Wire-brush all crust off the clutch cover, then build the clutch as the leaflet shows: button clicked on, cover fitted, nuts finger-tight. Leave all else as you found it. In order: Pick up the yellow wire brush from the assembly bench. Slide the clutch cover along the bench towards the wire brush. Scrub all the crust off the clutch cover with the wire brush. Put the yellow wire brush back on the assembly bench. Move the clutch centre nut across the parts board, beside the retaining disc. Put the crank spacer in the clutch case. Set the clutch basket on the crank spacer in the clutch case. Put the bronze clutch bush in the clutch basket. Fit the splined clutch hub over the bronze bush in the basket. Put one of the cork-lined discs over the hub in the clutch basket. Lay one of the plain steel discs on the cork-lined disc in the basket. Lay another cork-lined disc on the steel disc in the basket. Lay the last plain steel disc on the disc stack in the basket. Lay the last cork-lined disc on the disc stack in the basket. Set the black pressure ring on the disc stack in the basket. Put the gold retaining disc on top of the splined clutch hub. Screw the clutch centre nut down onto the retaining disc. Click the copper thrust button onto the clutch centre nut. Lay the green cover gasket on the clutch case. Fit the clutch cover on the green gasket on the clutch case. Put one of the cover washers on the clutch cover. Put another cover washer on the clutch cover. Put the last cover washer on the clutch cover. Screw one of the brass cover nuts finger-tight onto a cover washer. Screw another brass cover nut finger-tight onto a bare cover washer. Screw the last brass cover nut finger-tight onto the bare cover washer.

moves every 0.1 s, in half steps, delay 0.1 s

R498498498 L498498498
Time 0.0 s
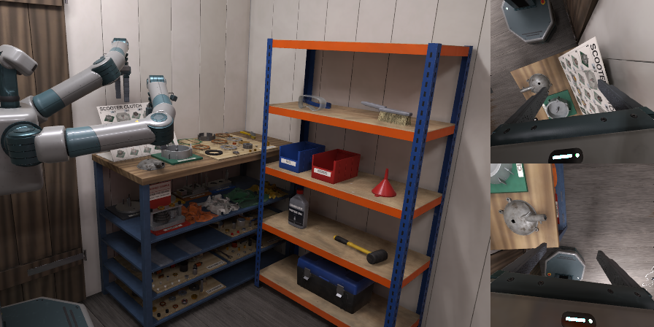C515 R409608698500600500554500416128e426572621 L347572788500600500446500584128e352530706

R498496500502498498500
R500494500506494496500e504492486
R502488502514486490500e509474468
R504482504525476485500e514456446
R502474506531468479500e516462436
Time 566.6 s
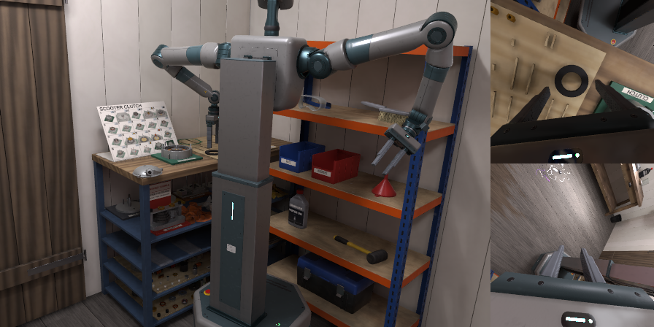C515 R630604625439570464422440516042e662478616 L463635819500600499472499404115e395517809

hold
hold
hold
L498508500
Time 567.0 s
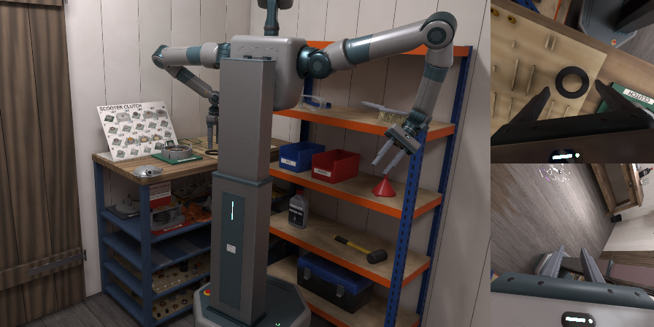C515 R630604624439571465422440516042e662478616 L463635818500600500472500404115e396517810

L498516500
L496530498
L496538500
L496538500
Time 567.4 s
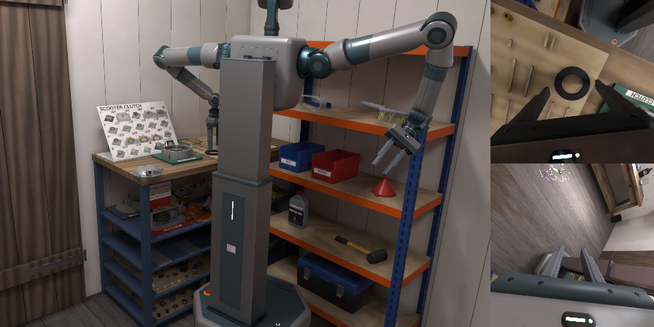C515 R630604624439571465422440516042e662478616 L463639819500600500471500404115e397518812

L498532498
L498520498
L498512498
hold
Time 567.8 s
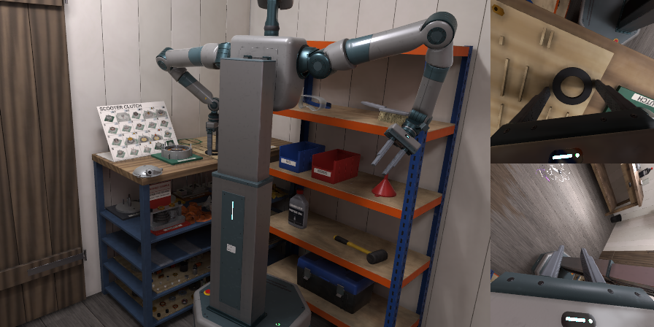C515 R630604625439571465422440516042e662478616 L463645819500600500472500404115e400520815

hold
hold
L500498500502500500460
L500498500500500500460
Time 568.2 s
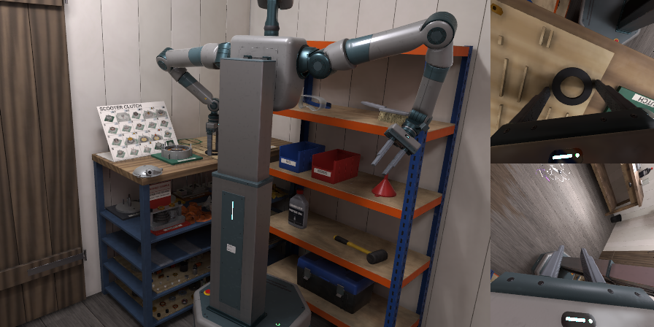C515 R630604624439571465422440516042e662478616 L463645819500600500472500404114e400520816

L498500498500500500460
L498500498500500500490
L498498498500500500490
L498498498500500500490
hold
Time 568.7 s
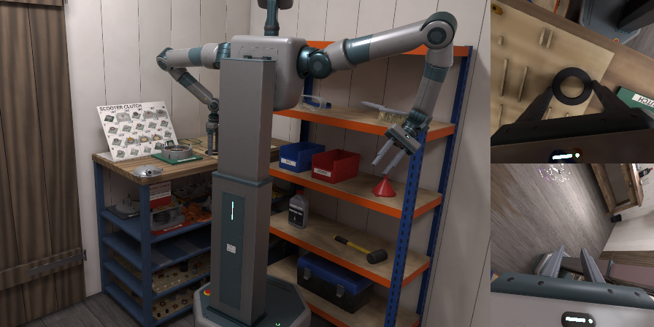C515 R630604624439571465422440516042e662478616 L463645819500600500472500404100e400520816

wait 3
L500492500
L498480498
L490458496
L478440493
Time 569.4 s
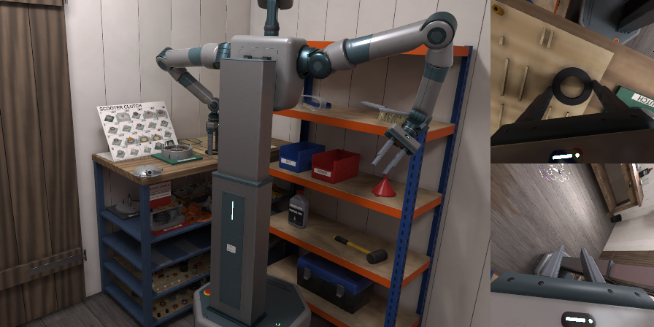C515 R630604625439571465422440516042e662478616 L463644819500600500472500404100e400520815

L454422491
L432416490
L412418487
L403430483e436444372
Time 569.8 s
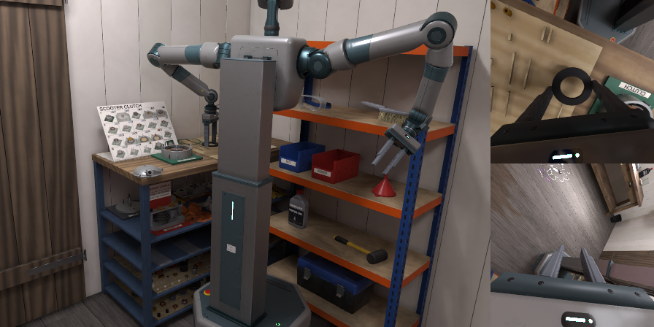C515 R630604625439570465422440516042e662478616 L456631818500600500471500404100e389514801

L395452471e450446376
L393474455e460446381
L396494435e470452385
L398504423e478448391
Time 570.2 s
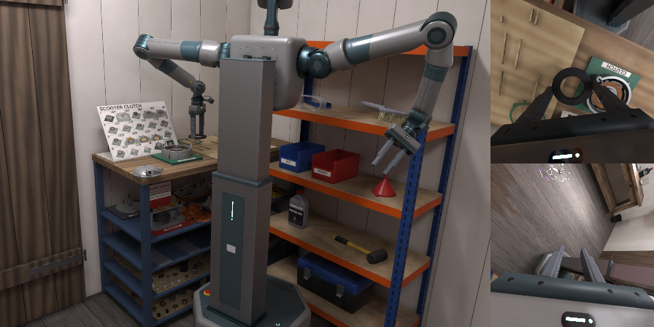C515 R630604624439571465422440516042e662479616 L438622812500600500471500404100e379504778

L407510415e485450401
L417510419e491456412
L436508438
L457506459
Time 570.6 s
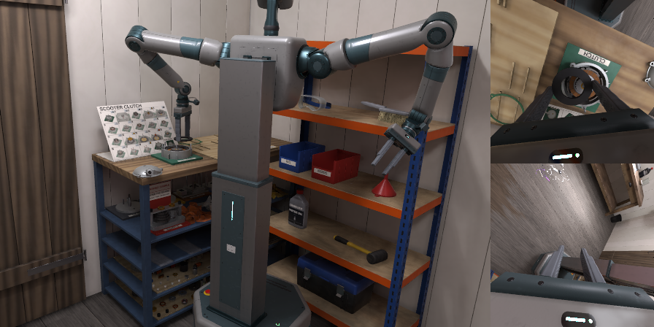C515 R630604624439571465422440516042e662478616 L421623798500600500471500404100e376495759

L477502479
L492500492
hold
L500500500500502500500
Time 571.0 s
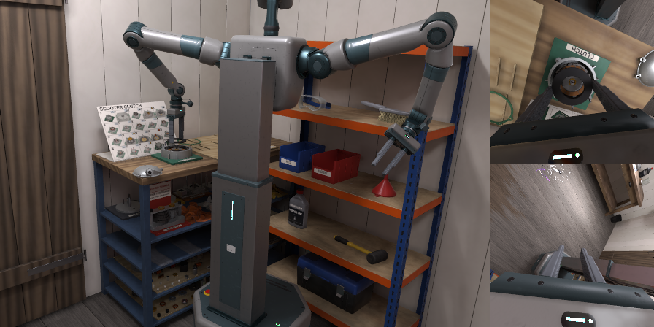C515 R630604624439571465422440516042e662478616 L415624792500600500471500404100e376492753

hold
hold
L500504500
L500512500
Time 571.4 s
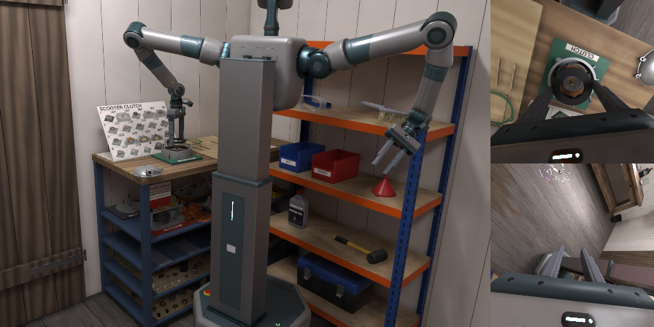C515 R630604624439571465422440516042e662478616 L415624792500600500471500404100e376492754

L500526500
L500534500
L500538500
L500536500
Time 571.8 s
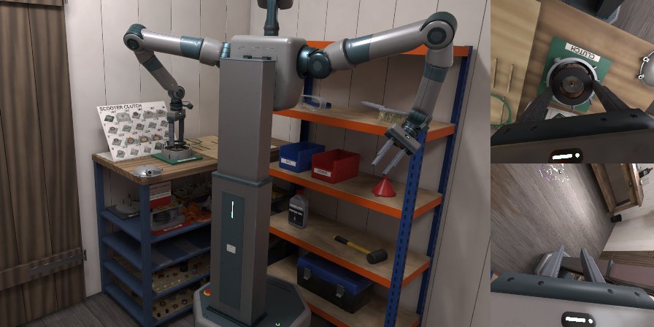C515 R630604624439571465422440516042e662478616 L415628792500600500471500404100e376495756

L500530500
L500520500
L500510500
hold
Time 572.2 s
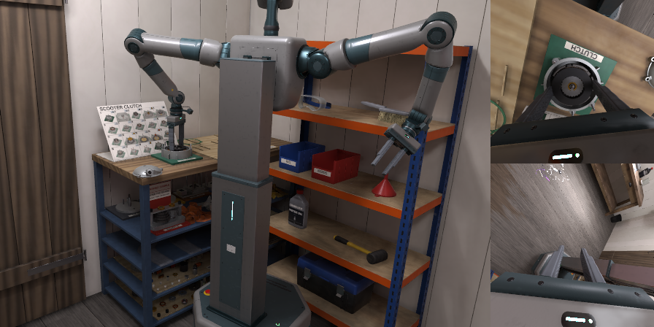C515 R630604624439571465422440516042e662478616 L415634792500600500471500404100e375499759

hold
L500500498500500500514
L500500498500500500505
hold
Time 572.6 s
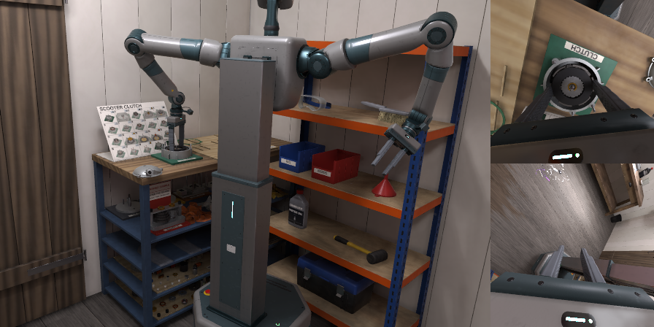C515 R630604624439571465422440516042e662478616 L415634792500600500471500404108e375500759

L498500498500500500497
hold
hold
L500498500
L500490502
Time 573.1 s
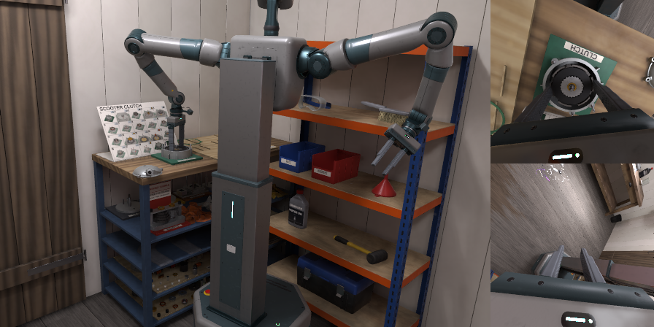C515 R630604624439571465422440516042e662478616 L415634792500600500471500404104e375500759

L500476502e500486486
L500456500e501470474
L500442498e503458468
L500444498e505458474
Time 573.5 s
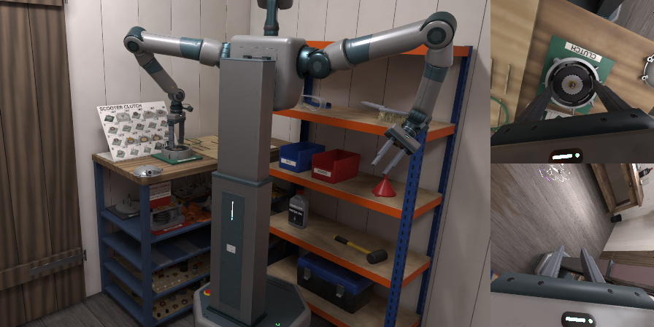C515 R630604624439571465422440516042e662478616 L415629792500600500471500404104e375497757

L502458502500500500478e503466482
L512476514e502490502
L527490531500502500500
L552496558500504500500
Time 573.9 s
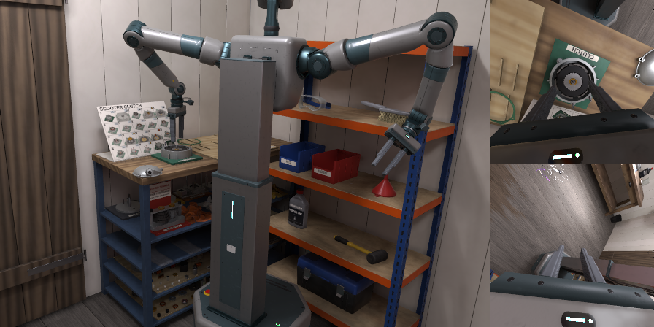C515 R630604624439571465422440516042e662478616 L416622793500600500471500404082e376491753

L575496580500506500500
L597494597500508500500e512552610
L605492601500510500500e522560619
L609494602500510500500
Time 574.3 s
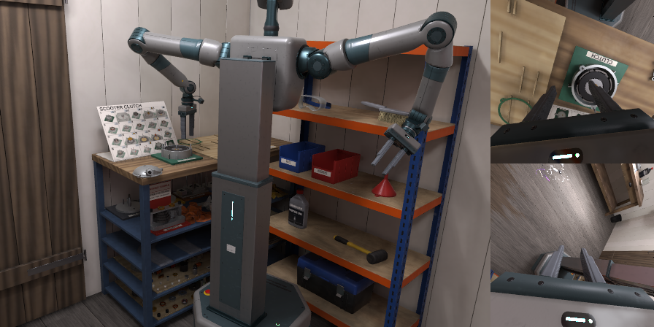C515 R630604624439571465422440516042e661478616 L430621808500600500467500406082e377498768

L609498602500510500500
L607506602500510500500
L607512604502508498500
L605516603502508498500
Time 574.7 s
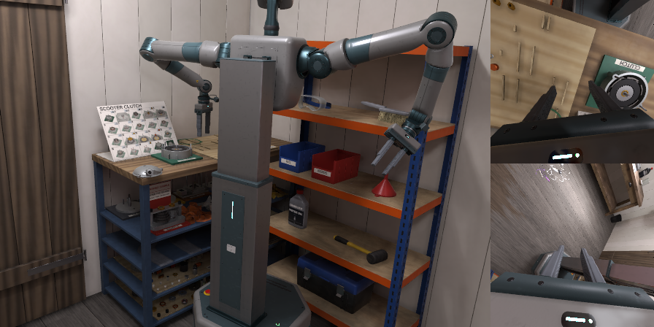C515 R630604624439571465422440516042e662478616 L450621827500600499461499408082e384508792

L605518601502508500500
L605518599500510500500
L607518602502510500500
L605518601502510500500e597534595
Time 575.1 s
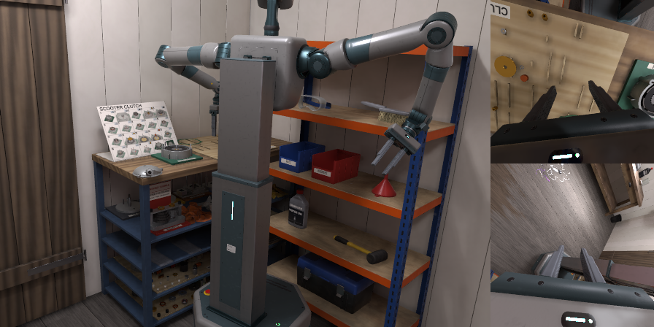C515 R630604625439571464422440516042e662478616 L469625846500600499456499410082e399516814

L605520601502510500500e603530589
L603520601502510498500e609526584
L603522601502508498500
L599526597502506500500
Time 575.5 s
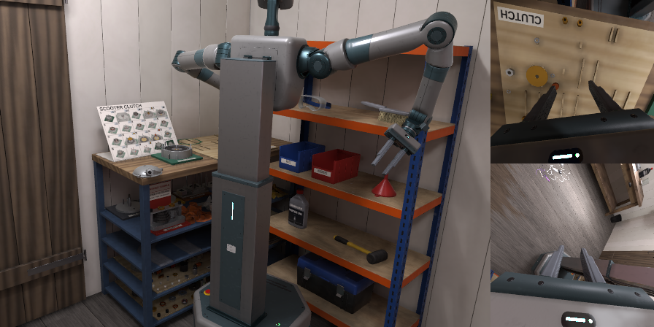C515 R630604625439571465422440516042e662478616 L488629865500600499450499413082e418522831

L593530589502506500500
L572528568
L548520548
L523510525
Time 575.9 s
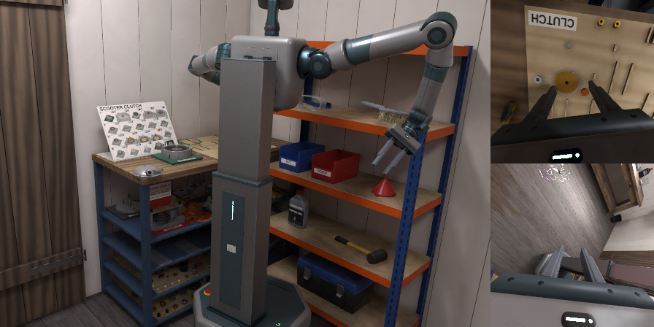C515 R630604625439570465422440516042e661478616 L504634881500600499448499415082e437528842

hold
hold
hold
hold
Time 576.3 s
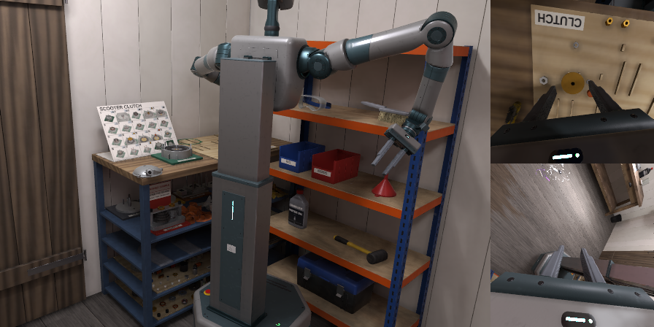C515 R630604624439571465422440516042e661478616 L506635883500600500448500415082e441529844

L498512500
L496524498
L496538498
L496542498
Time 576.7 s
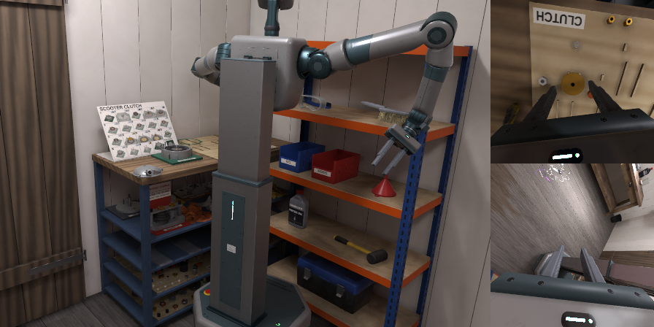C515 R630604624439571465422440516042e661478616 L506638883500600500448500415082e442530844

L498534498
L496522498
hold
L498502498
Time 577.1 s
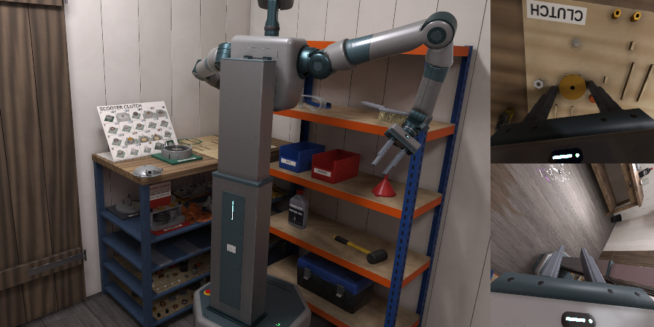C515 R630604625439571465422440516042e661478616 L506644883500600500448500415082e443534844

hold
L500498500500500500460
L498498500500500500460
L498498500500500500460
L498498498500500500490
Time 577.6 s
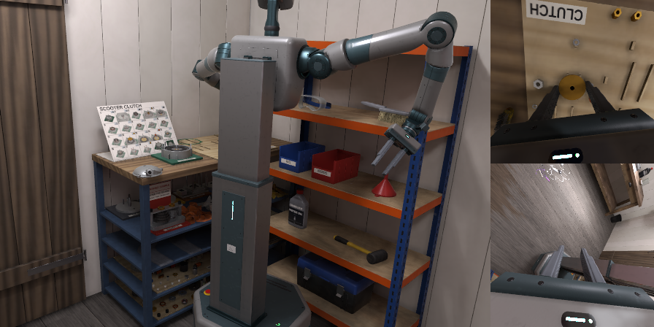C515 R630604624439571465422440516042e661478616 L506644883500600500448500415067e444534844

L498498498500500500490
L498498498500500498490
hold
hold
hold
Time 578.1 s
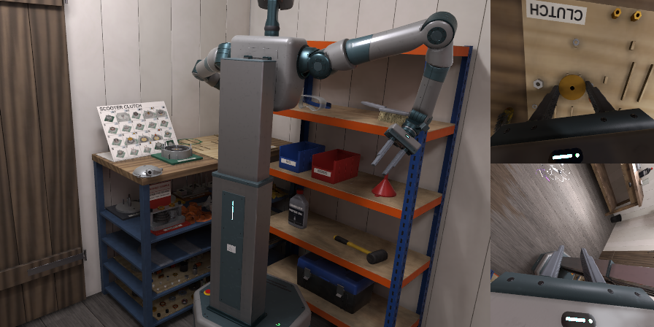C515 R630604624439571465422440516042e661478616 L506644883500600500448500415067e443534843

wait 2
L498490498
L496478496
L484456485e474472495
L467442467e450460486
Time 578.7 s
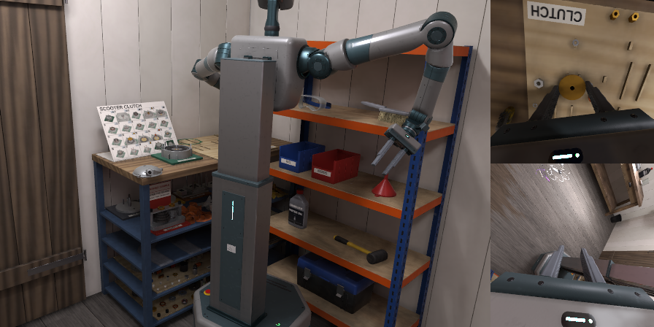C515 R630604625439570465422440516042e661478616 L505642882501600500448500415067e442533843

L440436442
L419440421
L405452407
L397464401
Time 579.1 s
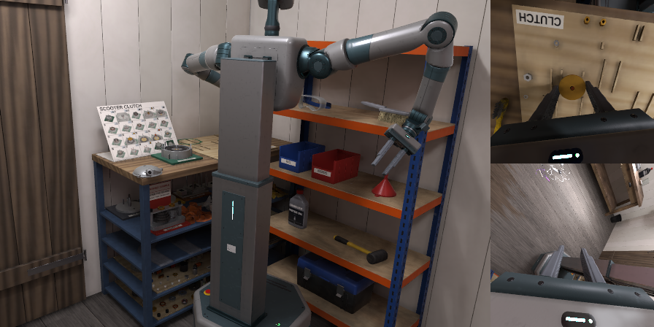C515 R630604624439571465422440516042e662478616 L495631872501600501448501415067e429526838

L395472397
L395476397
L395478397
L395478397
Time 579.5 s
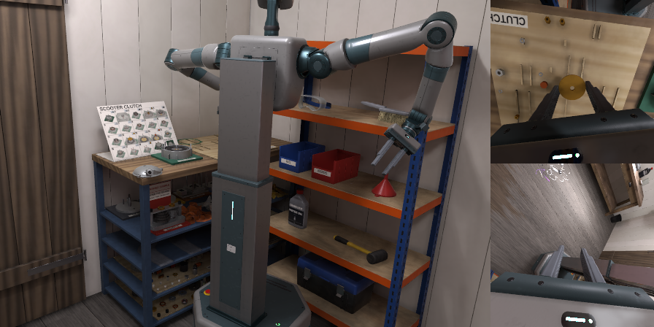C515 R630604624439571465422440517042e662478616 L476626853501600500448501415067e409520824

L393478394
L393478394e417458391
L393480394e422460383
L395482397e430456376
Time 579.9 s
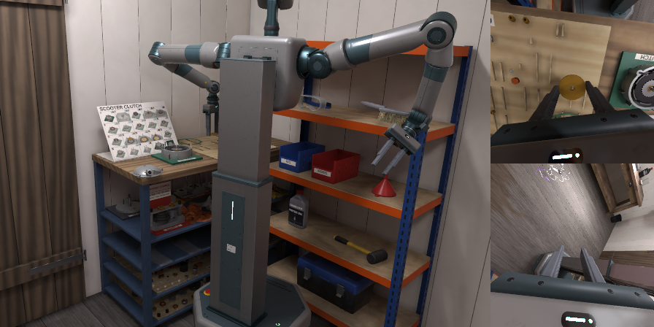C515 R630604624439571465422440516042e662478616 L457623834501600500448501415067e392513805

L397490397e440456374
L395500395
L393508394
L393512396e472446385
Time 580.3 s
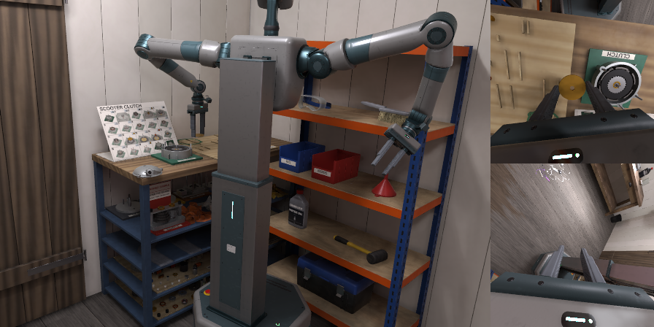C515 R630604624439571465422440516042e662479616 L438622815501600500448501415067e381505782

L397512399e481448393
L405512405e489456404
L424510425500500502500
L448506448
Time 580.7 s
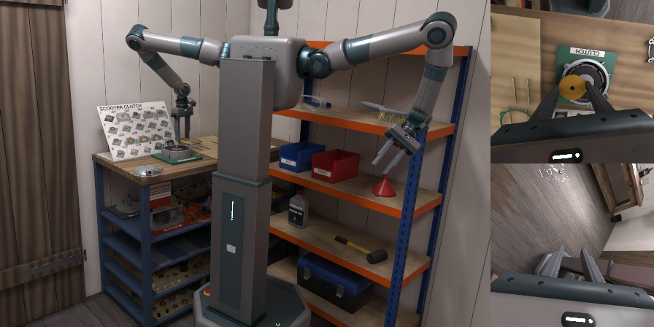C515 R630604624439571465422440516042e662478616 L420624797501600500448500415067e376495762

L473502473
hold
L498500500
hold
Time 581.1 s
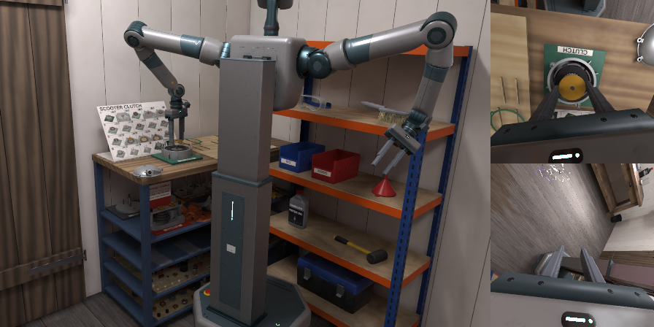C515 R630604624439571465422440516042e662478616 L415625792500600500448500415067e376491756

hold
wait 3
L502500502
hold
hold
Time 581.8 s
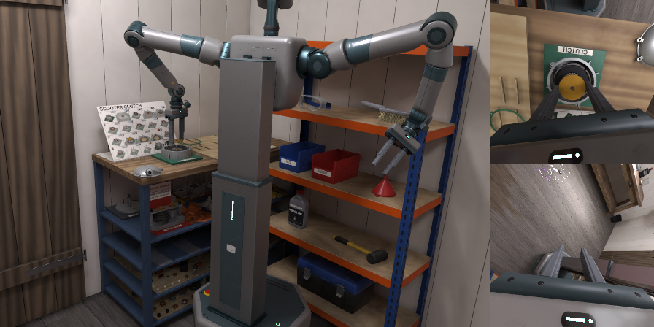C515 R630604624439571465422440516042e662478616 L415625792500600500448500415067e376491756

hold
L500506500
L500514500
L500524500
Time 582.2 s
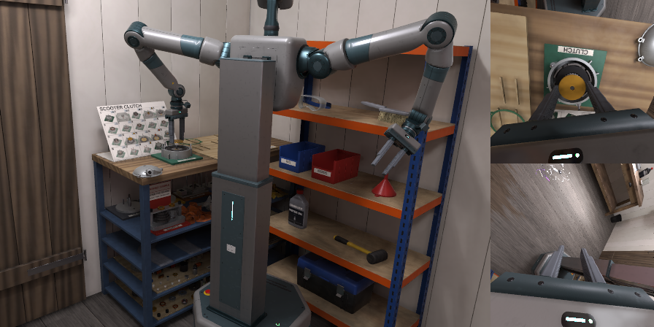C515 R630604624439571465422440516042e662478616 L415625792500600500447500415067e376492756

L498534500
L498538500
L500536498
L500528498
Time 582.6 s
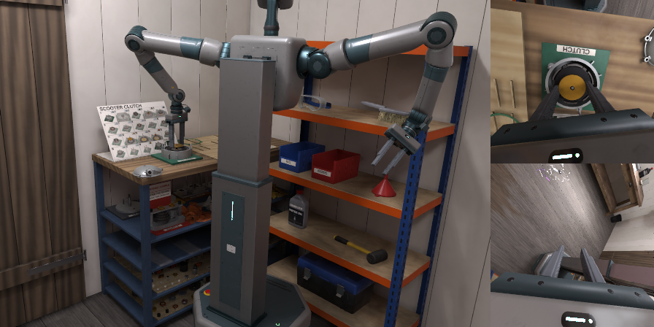C515 R630604624439571465422440516042e662478616 L415632792500600500448500415067e376496759

L500518500
L500510500
hold
hold
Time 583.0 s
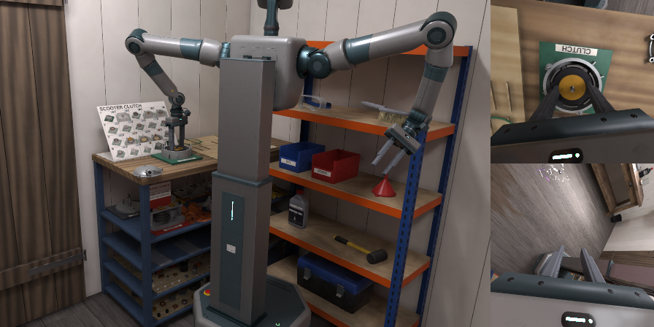C515 R630604624439571465422440516042e662478616 L415635792500600500448500415067e376499762

hold
L500500500500500500514
L500500500500500500507
hold
hold
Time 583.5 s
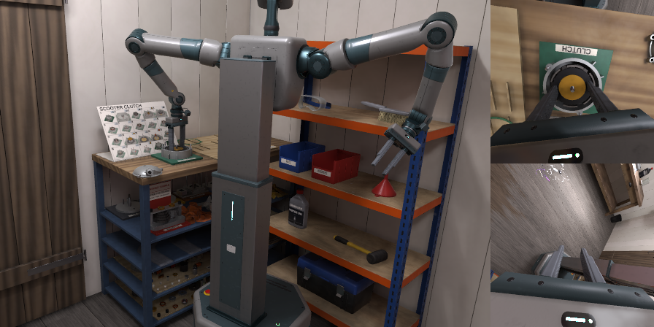C515 R630604624439571465422440516042e662478616 L415635792500600500448500415074e376499762

L498494500
L498484500
L500464500e499474476
L500444498e501458468
L502438498e503452468
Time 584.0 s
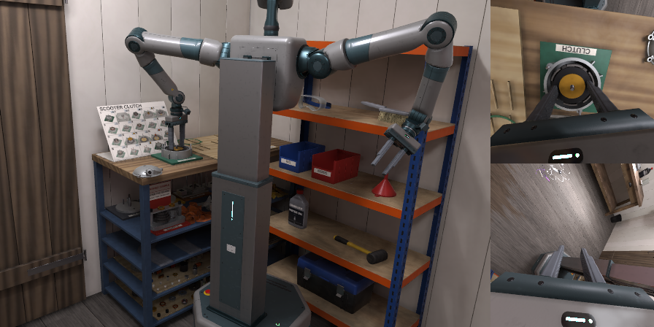C515 R630604624439571465422440516042e662478616 L415632792500600500448500415074e376497760

L500448498e505460476
L506466506500498500462
L517482521500496498500
L537492541500490498500
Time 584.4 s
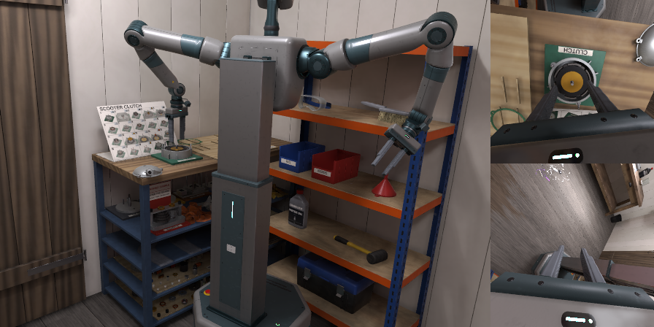C515 R630604624439571465422440516042e662478616 L416623792500600500448500415068e376490755

L560496566500484500500
L583496585500478500500e505556584
L597494595500476500500e513564600
L603494597500474500500e522566611
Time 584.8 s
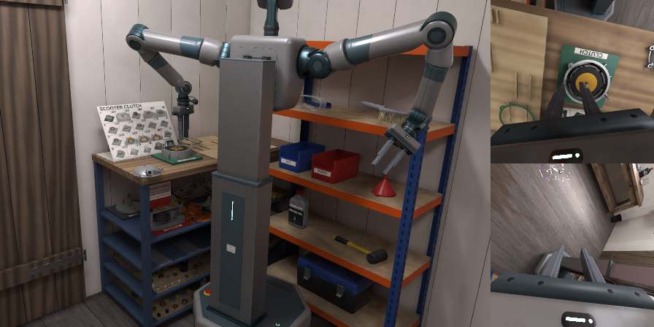C515 R630604624439571465422440516042e662478616 L425622803500600500456500410036e377496765

L605494597500474500500e534560621
L603498597500474500500e546556626
L603504599500474500500
L603510597502474500500
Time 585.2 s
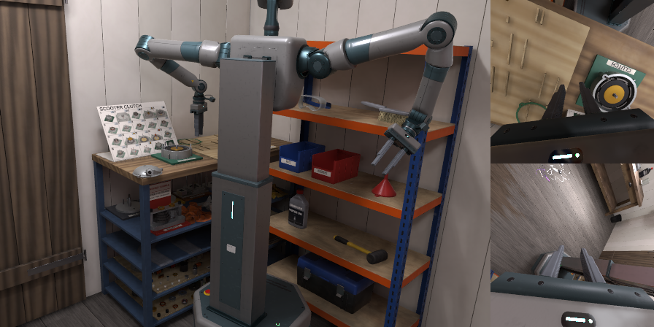C515 R630604624439571465422440516042e662478616 L444621821500600500471500404036e382507786

L603512597502474500500
L603514597502476500500
L601514597500476498500
L601514597502474498500e591528601
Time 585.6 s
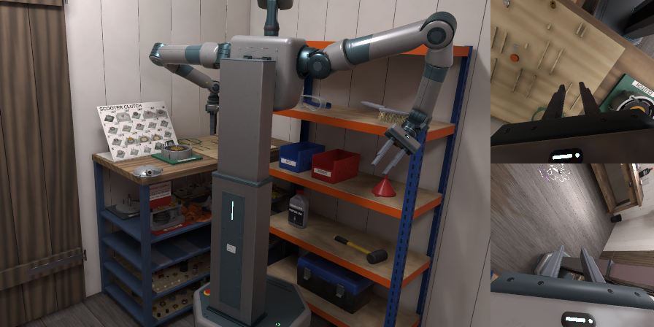C515 R630604625439571465422440516042e661478616 L463623839500600500487499401036e395515809

L601514597502474500500
L601512599502474500500
L601514597502474500500
L601514597502474500500
